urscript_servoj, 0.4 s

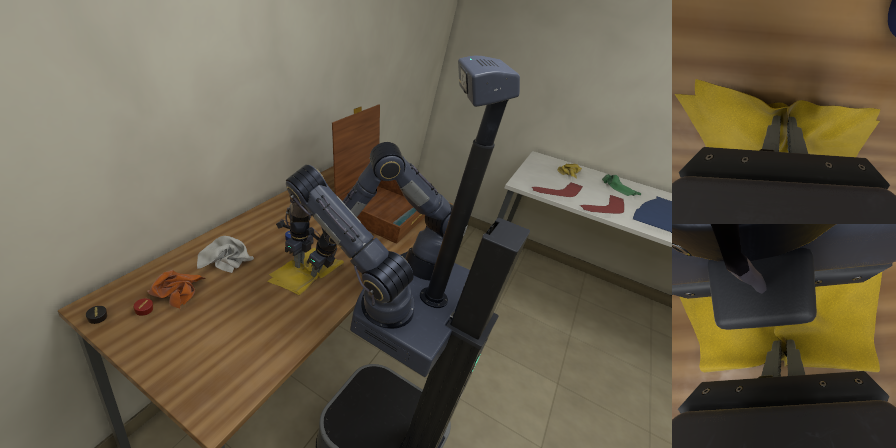R joints -57 66 -24 106 -8 15 52, 403 56 16, 24 0 -97, 0 -100 0, 8. L joints -9 61 9 90 -39 46 -134, 481 57 15, -7 0 -100, 0 -100 0, 10. Torso joints 592. Base. Camera -261 1013 1006, 44 -71 -55, -80 -59 11
servoj([-1.0035, 1.1446, -0.4234, 1.8561, -0.1451, 0.2558, 0.8989]) # right
rq_move(236) # right
servoj([-0.1543, 1.0577, 0.1612, 1.5669, -0.6730, 0.8047, -2.3407]) # left
rq_move(232) # left
set_torso([0.592])
set_base([0.000, 0.000, 0.0000])

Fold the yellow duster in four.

servoj([-1.0055, 1.1217, -0.4204, 1.8629, -0.1451, 0.2765, 0.8948]) # right
rq_move(167) # right
servoj([-0.1581, 1.0437, 0.1655, 1.5725, -0.6668, 0.8203, -2.3398]) # left
rq_move(167) # left
set_base([0.000, 0.000, -0.0002])
